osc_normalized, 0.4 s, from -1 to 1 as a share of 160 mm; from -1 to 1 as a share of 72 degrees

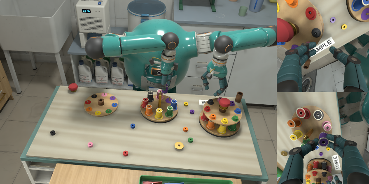R 363 1 124, 0 -1 -100, -94 35 0, 18, tips 0 -17 145, 12 17 146, -12 17 146. L 400 211 127, 1 -1 -100, -71 -71 0, 35, tips 0 26 145, 12 -25 146, -12 -25 146. Base. Camera 1326 -158 920, -76 3 -65, 3 100 1

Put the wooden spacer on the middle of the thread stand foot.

[0.011, 0.139, -0.112, 0.002, -0.004, -0.013, 0.96, 0.000, 0.000, 0.000, 0.000, 0.000, 0.000, 0.000, 0.000, 0.000, -0.162, 0.572, -0.078, -0.001, 0.002, 0.130, 0.45, 0.000, 0.000, 0.000, 0.000, 0.000, 0.000, 0.000, 0.000, 0.000, 0.000, 0.000, 0.000]
